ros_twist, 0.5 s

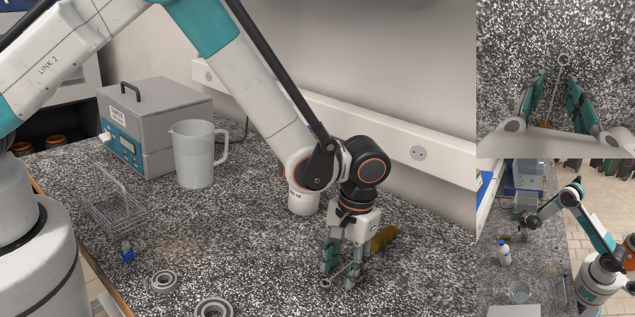R 127 -653 24, 0 0 -100, 70 71 0, 48. Camera -467 -472 586, 88 6 -47, 7 -100 2

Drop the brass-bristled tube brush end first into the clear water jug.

twist: {linear: {x: 0.001, y: 0.001, z: -0.001}, angular: {x: 0.00, y: 0.02, z: 0.00}}
gripper: {position: 0.000}
